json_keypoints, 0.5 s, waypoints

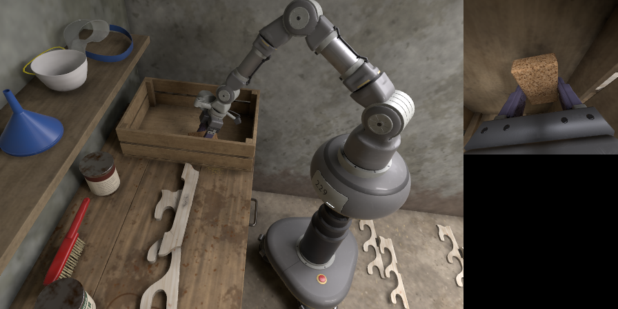R 397 -444 863, 40 -14 -91, 33 94 0, 61. Camera 789 323 1690, -39 -56 -73, -85 53 5
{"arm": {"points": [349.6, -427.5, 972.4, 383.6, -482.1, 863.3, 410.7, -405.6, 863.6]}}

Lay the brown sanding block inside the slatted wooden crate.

{"arm": {"points": [350.1, -419.9, 973.7, 380.3, -472.9, 864.4, 409.8, -408.0, 864.3]}}
